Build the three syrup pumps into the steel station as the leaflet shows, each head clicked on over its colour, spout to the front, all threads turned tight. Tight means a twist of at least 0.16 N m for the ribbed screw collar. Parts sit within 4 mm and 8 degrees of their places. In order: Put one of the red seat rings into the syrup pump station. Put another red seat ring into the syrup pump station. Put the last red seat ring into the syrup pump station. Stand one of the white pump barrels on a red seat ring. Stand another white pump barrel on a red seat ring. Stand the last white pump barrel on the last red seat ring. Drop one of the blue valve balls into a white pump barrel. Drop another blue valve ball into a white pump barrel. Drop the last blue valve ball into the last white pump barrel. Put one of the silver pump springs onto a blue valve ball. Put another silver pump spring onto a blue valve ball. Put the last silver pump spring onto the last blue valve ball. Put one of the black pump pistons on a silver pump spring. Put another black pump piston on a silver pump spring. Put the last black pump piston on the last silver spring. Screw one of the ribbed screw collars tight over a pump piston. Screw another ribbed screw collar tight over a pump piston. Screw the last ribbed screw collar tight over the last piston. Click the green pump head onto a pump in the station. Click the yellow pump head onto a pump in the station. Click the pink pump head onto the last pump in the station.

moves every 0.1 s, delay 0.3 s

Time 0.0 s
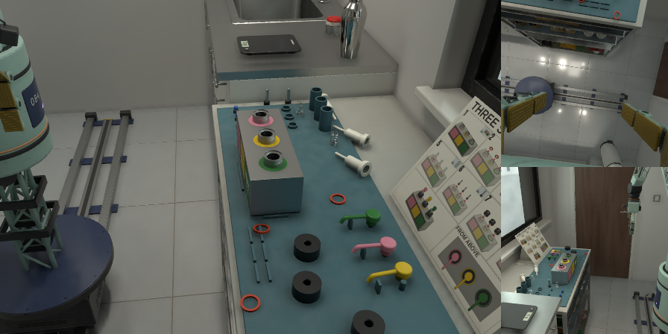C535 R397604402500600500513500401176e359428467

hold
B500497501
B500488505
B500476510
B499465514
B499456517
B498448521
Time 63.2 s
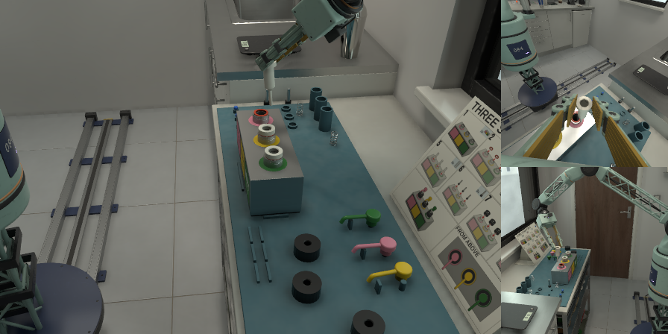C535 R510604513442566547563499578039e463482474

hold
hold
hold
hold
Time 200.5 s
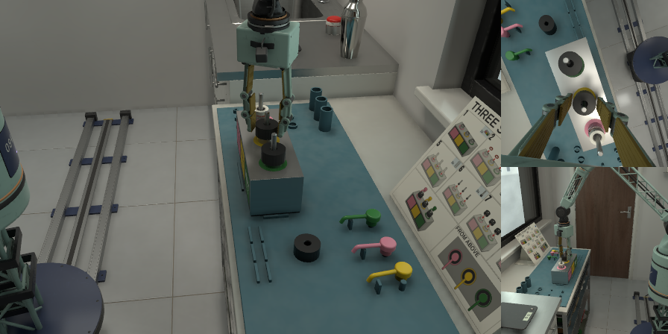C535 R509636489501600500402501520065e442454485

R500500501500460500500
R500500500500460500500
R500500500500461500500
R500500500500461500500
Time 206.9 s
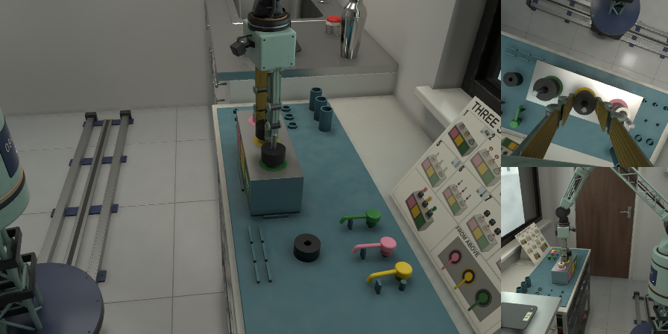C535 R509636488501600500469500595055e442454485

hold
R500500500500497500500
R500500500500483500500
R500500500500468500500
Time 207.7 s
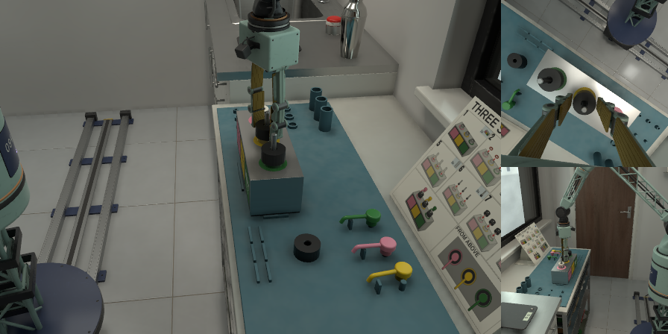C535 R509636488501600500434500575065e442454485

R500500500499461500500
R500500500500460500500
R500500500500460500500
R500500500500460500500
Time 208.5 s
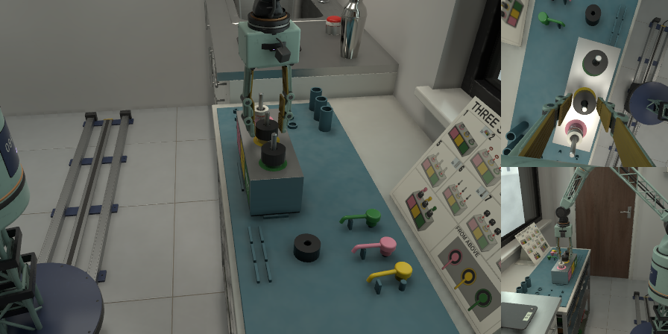C535 R509636488501600500408501461065e442454485

R500500500499460500500
R500500500500461500500
R500500500500461500500
R500500500500460500500
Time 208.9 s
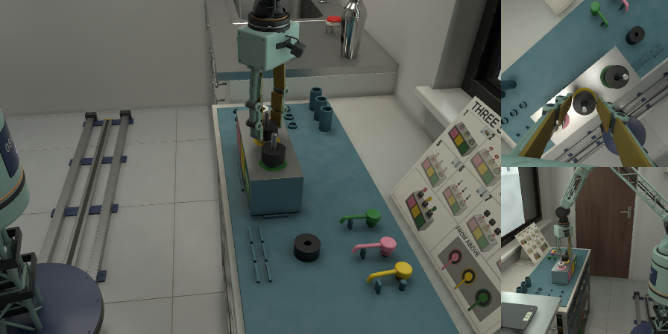C535 R509636488501600500447500415065e442454485

R500500500500460500500
R500500500500460500500
R500500500499460500500
R500500500499460500500
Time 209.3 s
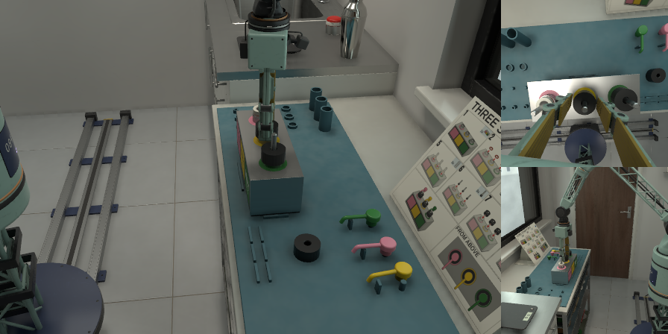C535 R509636488501600500506500400065e442454484

R500500500500460500500
R500500500500461500500
R500500500500460500500
R500500500500460500500
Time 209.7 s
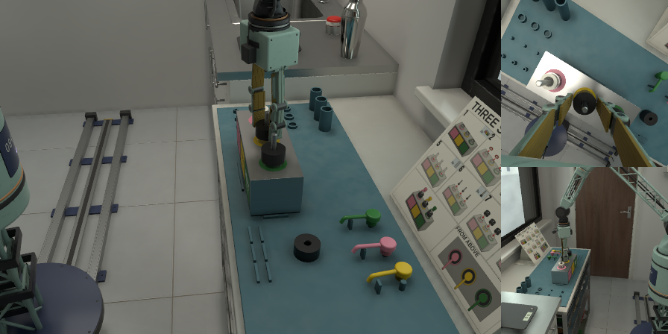C535 R509636488500600500563500422065e442454485

R500500500500460500500
R500500500500460500500
R500500500500460500500
R500500500500460500500
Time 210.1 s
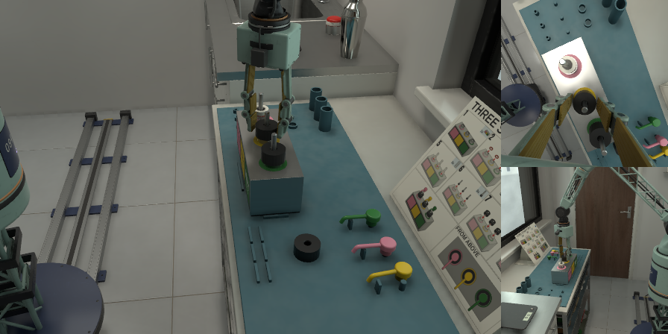C535 R509636488500600500596500472065e442454485

R500500500500465499485
R500500500500481499500
hold
R500500500500500500500
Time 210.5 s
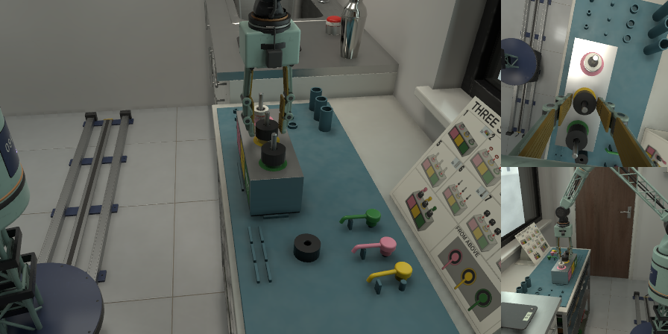C535 R509636488501600500595499530065e442454484

hold
hold
R500500500500505500493
R500500500500521500504
R500500500500535500500
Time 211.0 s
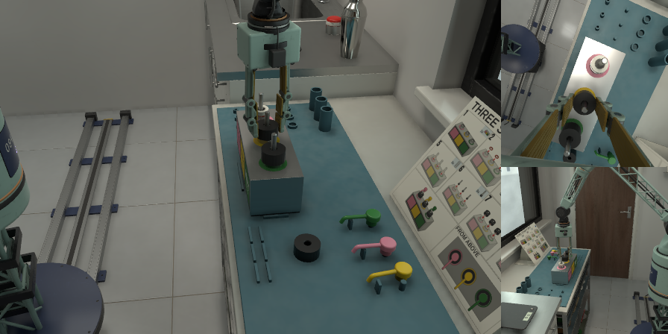C535 R509636488501600501594499535055e442454484

R500500500500540500500
R500500500500540500500
R500500500501540500500
R500500500501540500500
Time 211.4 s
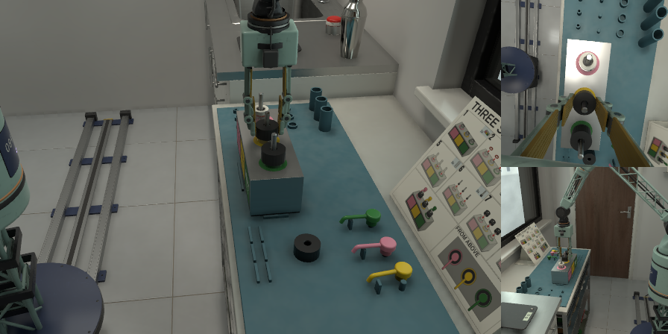C535 R509636488501600500600499491054e442454485

R500500500501540500500
R500500500500540501500
R500500500500540501500
R500500500501540500500
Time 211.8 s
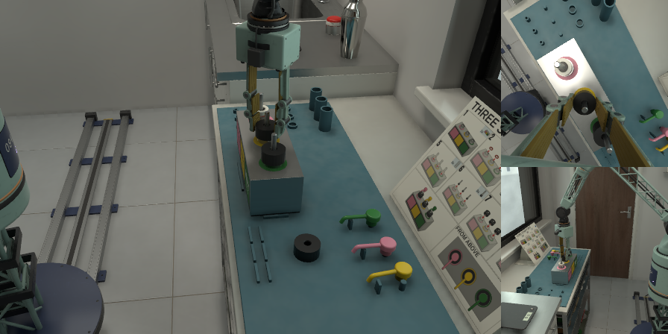C535 R509636488501600500576499435054e442454485

R500500500501540500500
R500500500501540500500
R500500500501540500500
R500500500501541500500
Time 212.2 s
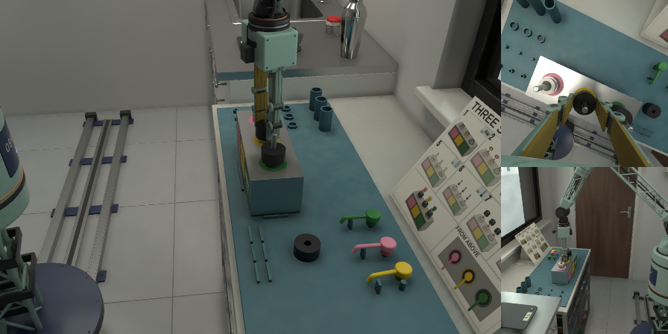C535 R509636488501600500525499403054e442454485

R500500500501540500500
R500500500501540500500
R500500500501541499500
R500500500501540499500
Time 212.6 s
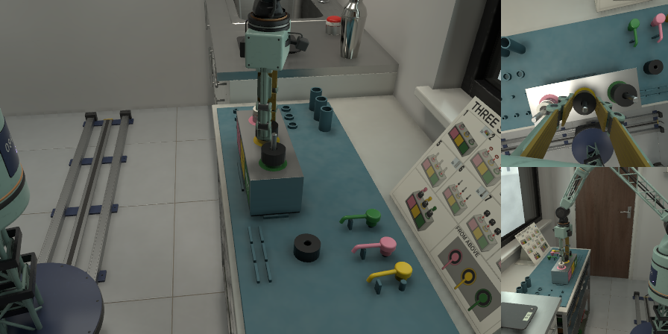C535 R509636488500600500465500406054e442454485

R500500500501540500500
R500501500501540500500
R500501500501540499500
R500500500500540499500
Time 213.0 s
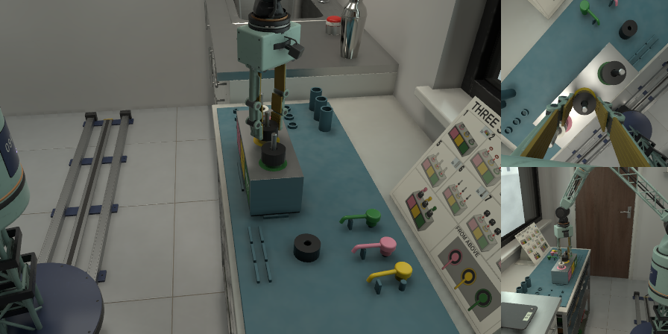C535 R509637488500600500417500445054e443454485

R500500500500540499500
R500500500500540499500
R500500500501540499500
R500500500501540499500
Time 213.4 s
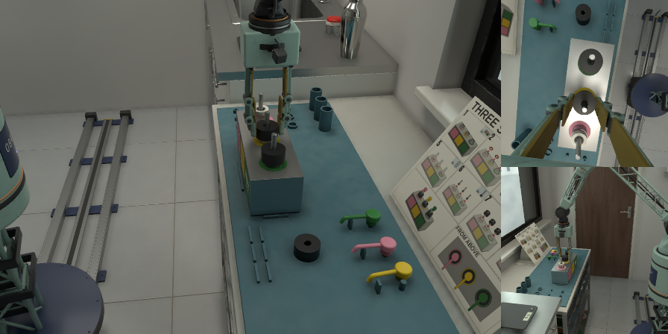C535 R509637488500600500400500503054e443455485

R500500500500540500500
R500500500499540500500
R500500500500540500500
R500500500501540499500
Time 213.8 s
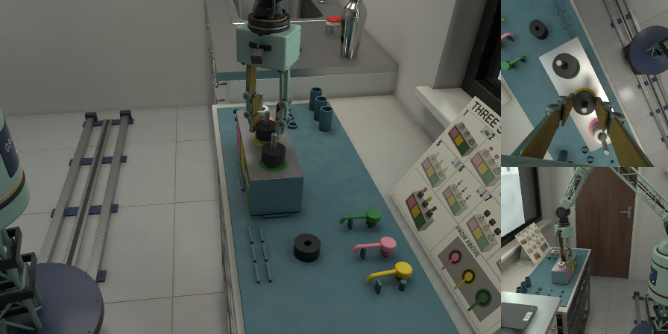C535 R509637488501600501420500560054e442454484

R500500500500532500500
R500500500500516501500
hold
hold
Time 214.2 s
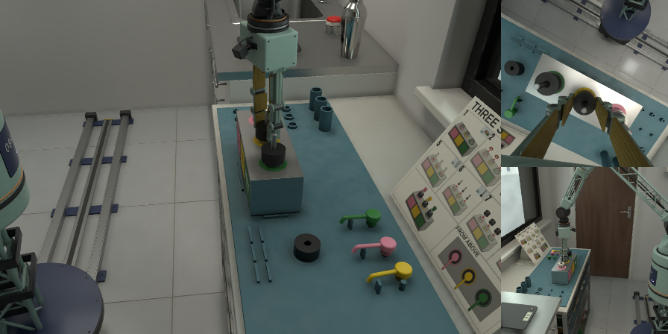C535 R509637488501600500465500594054e442454485

R500500500500500499510
hold
hold
hold
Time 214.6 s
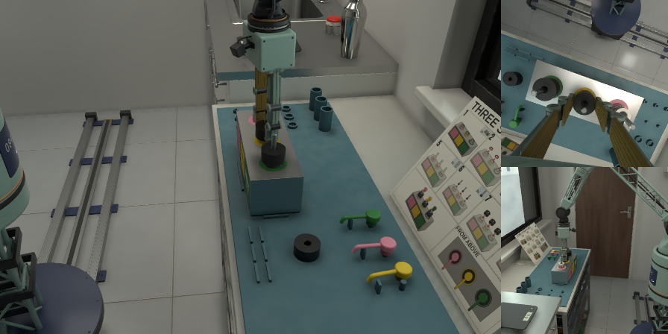C535 R509637488501600500468500595056e442454485

R500500500500498501500
R500500500500485501500
R500501500500469500500
R500500500500461500500
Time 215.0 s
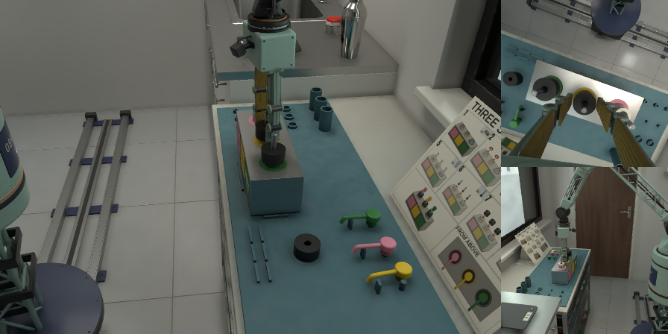C535 R509637488501600500467500594065e442454485

R500500500500460500500
R500500500500460500500
R500500500500461500500
R500500500500461500500
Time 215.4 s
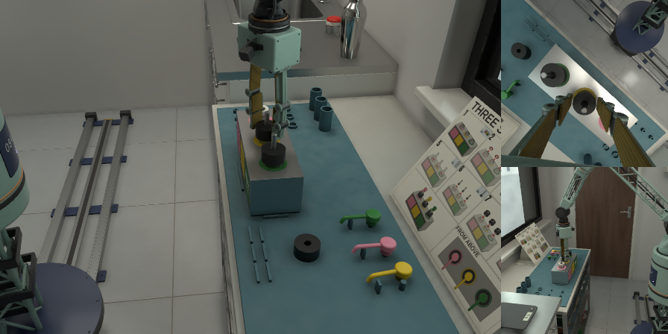C535 R509637488500600500424500564065e443455485

R500500500500460500500
R500500500500460500500
R500500500500460500500
R500500500500460500500
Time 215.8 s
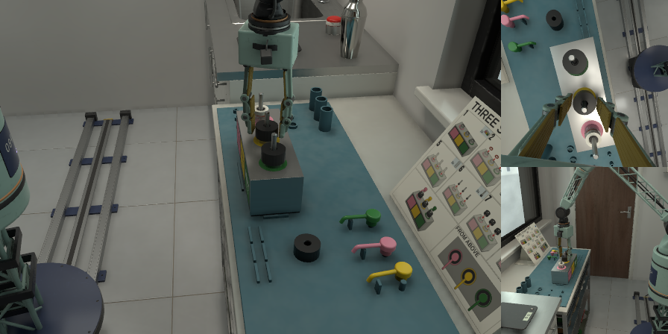C535 R509637488500600500400500509065e443455485

R500500500500460500500
R500500500499460500500
R500500500499461500500
R500500500500460500500
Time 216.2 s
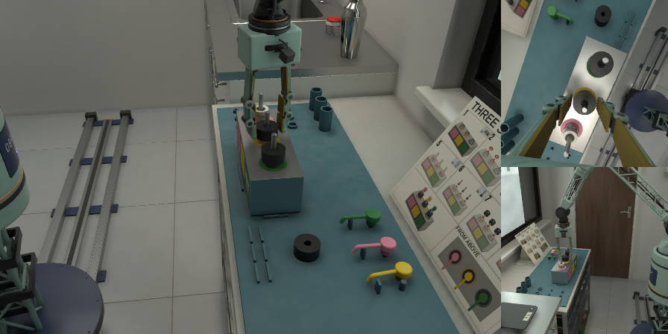C535 R509637489500600501413501450065e443455484

R500500499500460500500
R500500500500461500500
R500500500500461500500
R500500500500460500500
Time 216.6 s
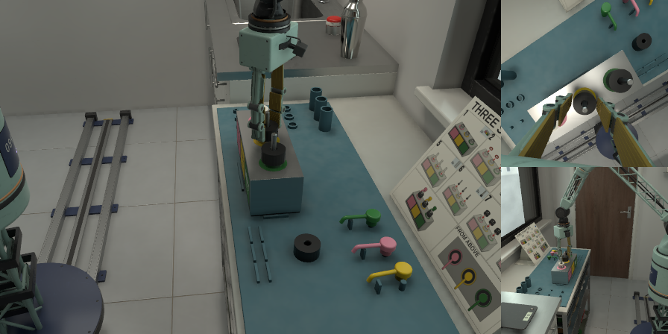C535 R509637488500600500458500409065e443455485

R500500500500460500500
R500500500500460500500
R500500500500460500500
R500500500500460500500
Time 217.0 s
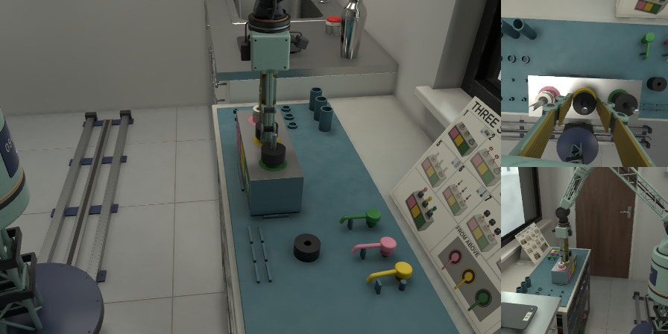C535 R509637488500600500518500402065e443455485

R500500500500461500500
R500500500500461500500
R500500500500461499500
R500500500500460499500
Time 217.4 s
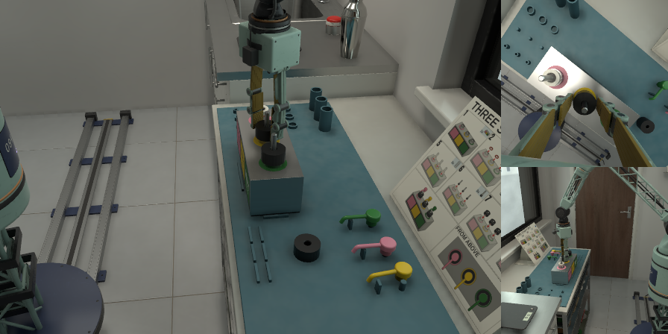C535 R509637488500600500571500430065e443455485

R500500500499460500500
R500500500499460500500
R500500500500460500500
R500499500500460500500
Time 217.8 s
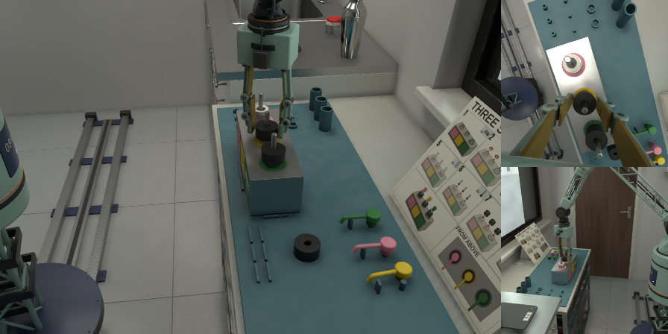C535 R509637488501600500599499483065e443454485

R500500500500460500500
R500500500500461500500
R500500499500467500485
R500500500500482500500
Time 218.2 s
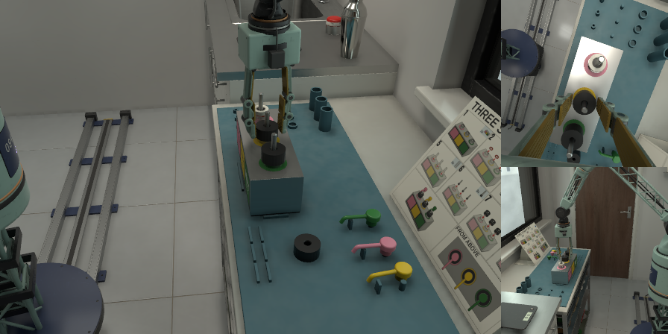C535 R509637489501600500590499543065e442454485

hold
hold
hold
hold
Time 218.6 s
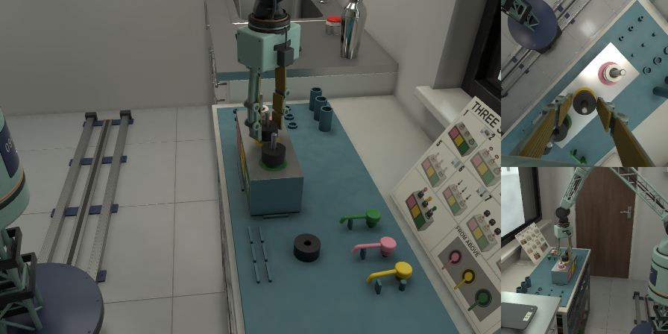C535 R509637488501600500573499569065e442454485

hold
hold
hold
R500500500500500500493
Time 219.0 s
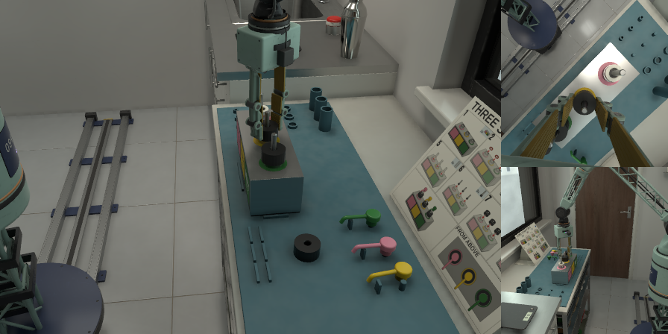C535 R509637488501600500573499569054e442454485

R500500500500506500504
R500500500500522500500
R500501500500535500500
R500501500500540500500
R500501500500540500500
R500501500500540500500
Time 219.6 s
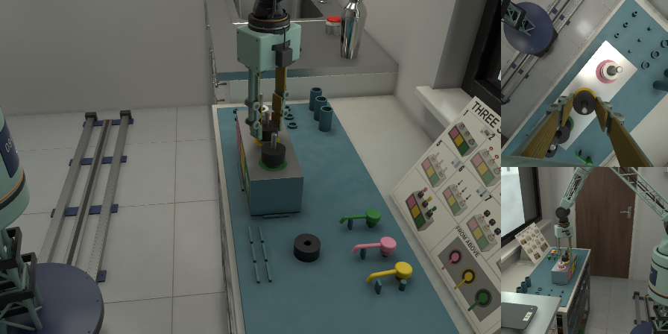C535 R509637488501600500586499551054e443454485

R500501500500540500500
R500501500500540500500
R500501500501540500500
R500501500501539500500
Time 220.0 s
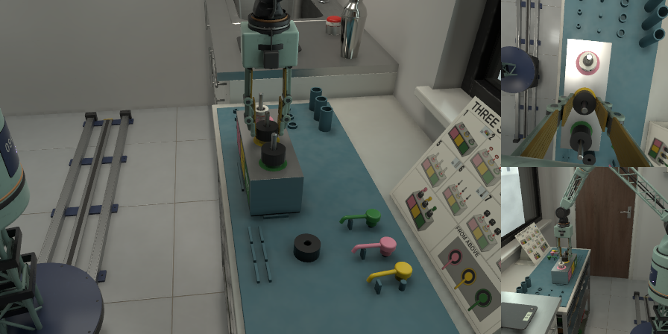C535 R509637488501600500600499491054e443455485

R500500500500540500500
R500500500500540500500
R500500500500539500500
R500500500501539500500
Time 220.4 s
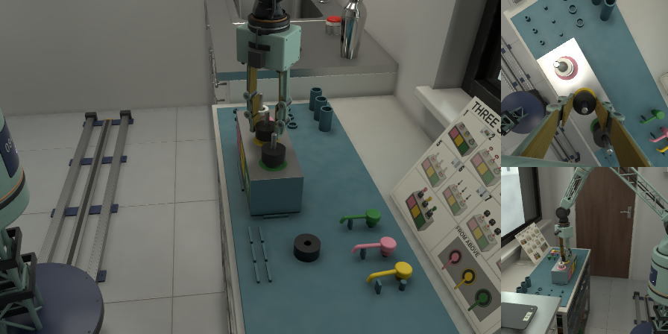C535 R509637488501600500577500436054e442454485

R500500500501540500500
R500500500501540500500
R500500500501540500500
R500500500501540500500
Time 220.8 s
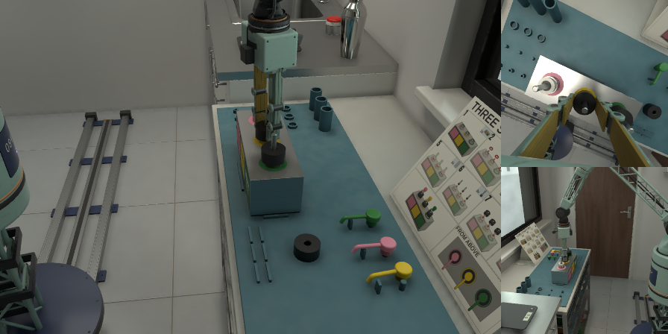C535 R509637488501600500526500403054e443455485

R500500500501540500500
R500500500501540500500
R500500500501540500500
R500500500501540499500
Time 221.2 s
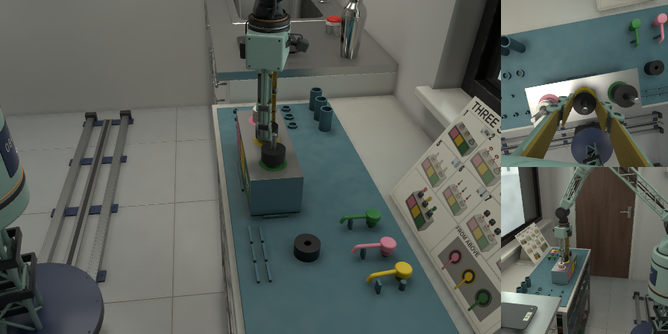C535 R509637488500600499466500406054e443455485

R500500500501540499500
R500500500501540499500
R500500500501540499500
R500500500501539499500
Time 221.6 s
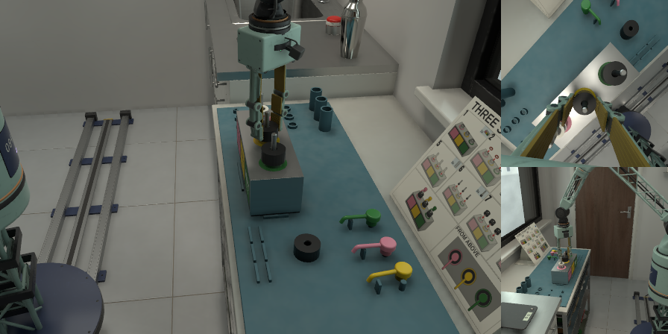C535 R509637488500600499418500443054e443455485

R500500500501539499500
R500500500500540499500
R500500500500534499500
R500500500500518499500
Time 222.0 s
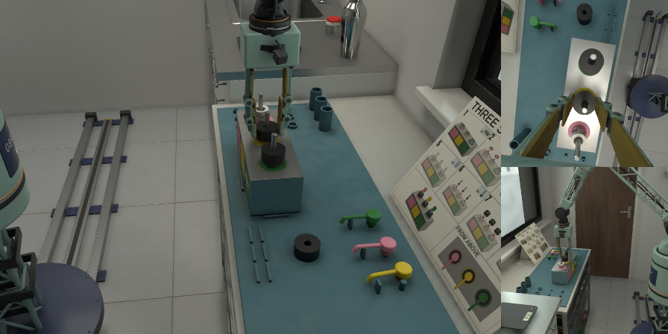C535 R509637488500600500400500501054e443455485

hold
hold
R500500500499512500500
R500500500500525500500
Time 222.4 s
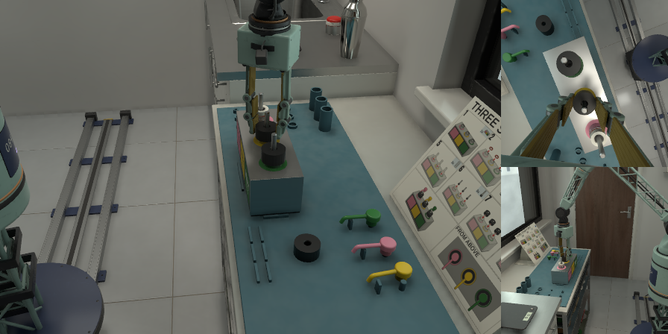C535 R509637488501600501408500539054e443455484

R500500500500529500500
R500500500500527500500
R500500500500519500500
hold
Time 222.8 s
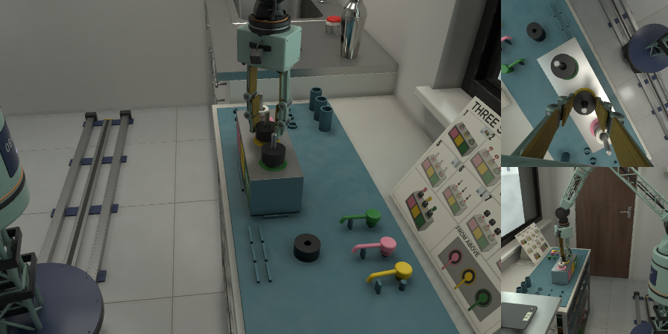C535 R509637488500600500419500559054e443455485

hold
hold
R500500500500501500513
hold
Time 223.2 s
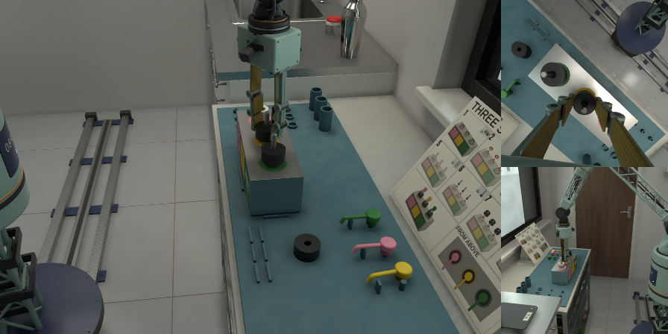C535 R509637488501600500433500574055e443455485

hold
hold
hold
hold
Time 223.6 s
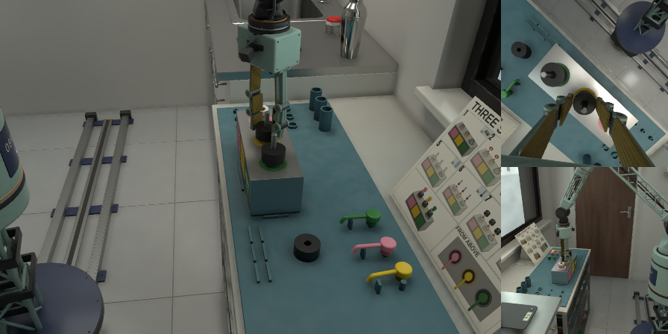C535 R509637488501600500434500575068e443455485

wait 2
R500486500500497500500
R500470498500493500500
R501456493500485500500
R505455485500477501500
R509463472500471501500
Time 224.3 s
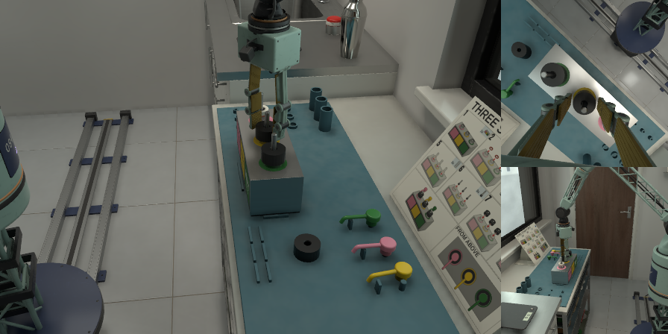C535 R509633488501600500431500573068e439451484

R511474461500469501500
R514490454500468501500
R515501452499468501500
R514511452499467500500
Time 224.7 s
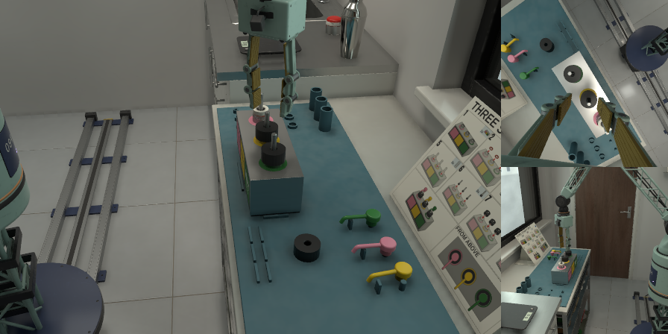C535 R512616480501600500410501543068e431443477

R513517453499467500500
R513521453499466499500
R513525455499466499500
R513528456498466499500
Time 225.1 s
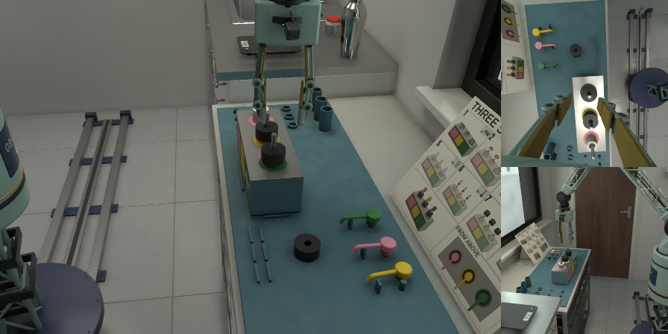C535 R518617459500600501400500495068e436449465

R513531458498466499500
R511534460498467499500
R511536461499468498500
R510540465499469498500
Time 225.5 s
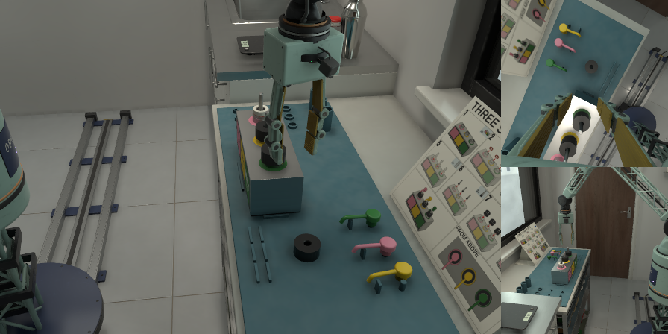C535 R523627440499600501416500446068e445460453

R509542469498472499500
R506538479498478498500
R503532488498485498500
R501521495498492498500
